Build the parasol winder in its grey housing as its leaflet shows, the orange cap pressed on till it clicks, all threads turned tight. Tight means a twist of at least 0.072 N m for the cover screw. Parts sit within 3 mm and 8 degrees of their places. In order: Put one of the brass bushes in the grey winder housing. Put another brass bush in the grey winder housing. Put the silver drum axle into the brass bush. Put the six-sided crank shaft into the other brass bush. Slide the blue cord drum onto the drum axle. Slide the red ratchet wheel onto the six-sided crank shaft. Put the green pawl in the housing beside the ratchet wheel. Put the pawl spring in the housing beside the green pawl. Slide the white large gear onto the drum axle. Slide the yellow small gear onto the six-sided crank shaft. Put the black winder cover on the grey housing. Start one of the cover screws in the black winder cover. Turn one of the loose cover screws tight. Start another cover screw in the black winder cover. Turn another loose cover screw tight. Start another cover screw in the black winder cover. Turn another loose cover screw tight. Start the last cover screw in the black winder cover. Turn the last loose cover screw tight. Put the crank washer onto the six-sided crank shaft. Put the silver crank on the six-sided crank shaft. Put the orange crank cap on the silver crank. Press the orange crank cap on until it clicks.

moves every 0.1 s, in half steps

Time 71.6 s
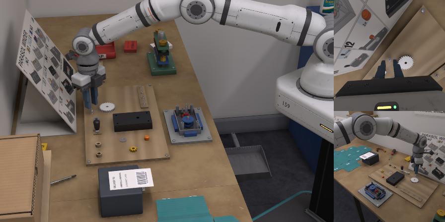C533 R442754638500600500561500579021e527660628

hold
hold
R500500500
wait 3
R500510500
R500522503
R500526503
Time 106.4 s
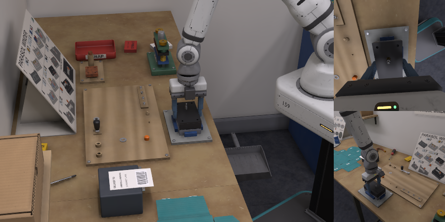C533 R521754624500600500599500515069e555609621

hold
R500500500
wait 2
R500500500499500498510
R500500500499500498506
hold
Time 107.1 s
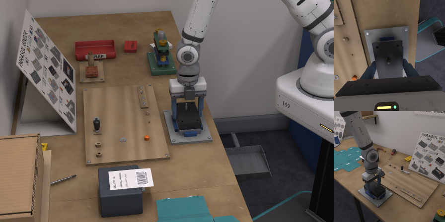C533 R521754624500600500599500515075e554609621

hold
R500492500
R500478500
R500462500
R500452500
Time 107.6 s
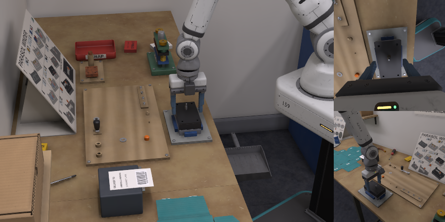C533 R521749624500600500599500515075e558606621

R492450506500494500460
R478448518500484500460
R455456534500474500460
R435474550500464500460
R422492559500454500460
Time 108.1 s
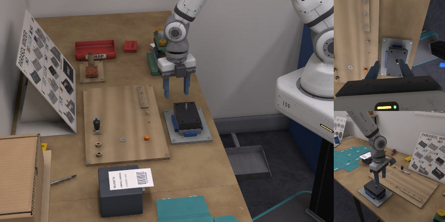C533 R510738632500600500593500537050e563603624

R419504562500450500466
R420512560500450500500
R423522561500450500500
R431534554498454501500
R443544544500460503500
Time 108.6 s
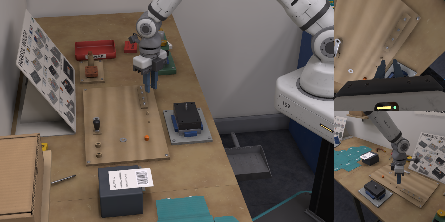C533 R490744648501600499568500574021e551615633

R460546530501470502500
R477542516501480502500
R489534506501488502500
R497524503500492500500
R500514500500496500500
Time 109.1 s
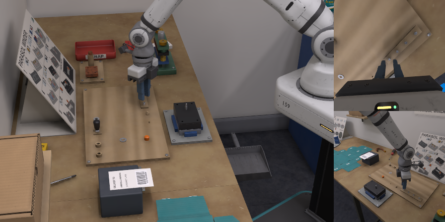C533 R485754651501600500555500583021e544625636

R500508500
R500504500
R500502500
hold
hold
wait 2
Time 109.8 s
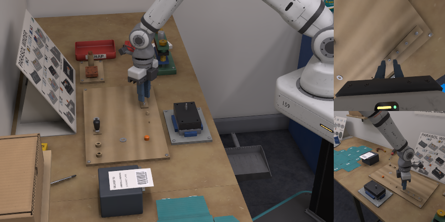C533 R485755651500600500556500583021e543625636

R500510500
R500520500
R500522500
R502516499
R503508500
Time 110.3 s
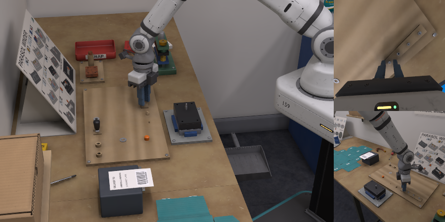C533 R485759651500600500556500583021e542628637

R501506502
hold
hold
R500500500500500500496
hold
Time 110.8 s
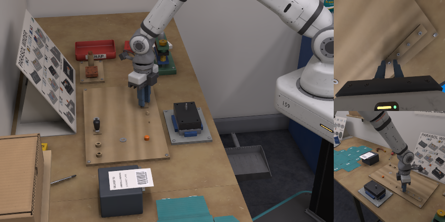C533 R485759651500600500556500583018e542629637

hold
R502498499500500500496
hold
R500500500500500500497
hold
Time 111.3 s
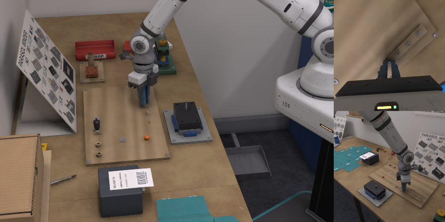C533 R485759651500600500556500583010e542628637

R500500500500500500497
hold
hold
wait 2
R500484500
R502464499
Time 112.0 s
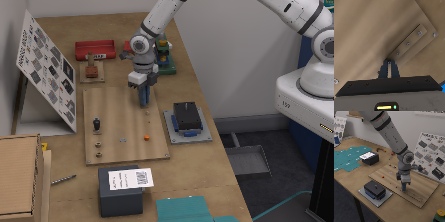C533 R485758651500600500556500583008e542628637

R511442491
R523432478
R544436462
R562448446
R570462437
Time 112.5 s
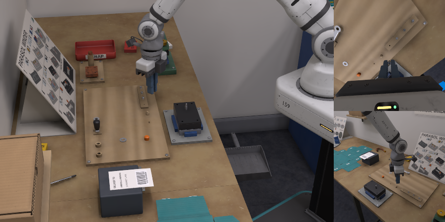C533 R494743643500600500556500583008e552613631

R573474435
R575484434
R576490432
R576496432
R576500435
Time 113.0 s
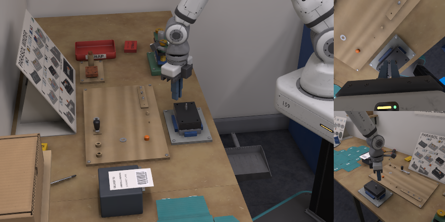C533 R514739625500600500556500583008e564601621

R568508441
R559516449
R542522463
R527524476
R514524489
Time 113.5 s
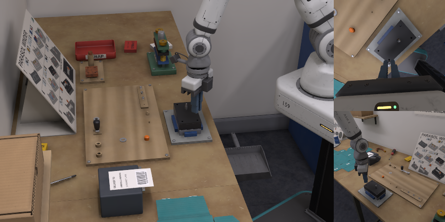C533 R528743613500600500556500583008e566600614

R506520495
R502512499
R500506500
hold
hold
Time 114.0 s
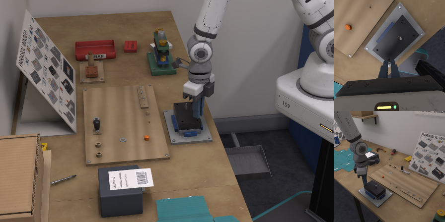C533 R529746612500600500556500583008e563602614

R500500500
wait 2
R500504500
R500510500
R500514500
R500514500
R500510500
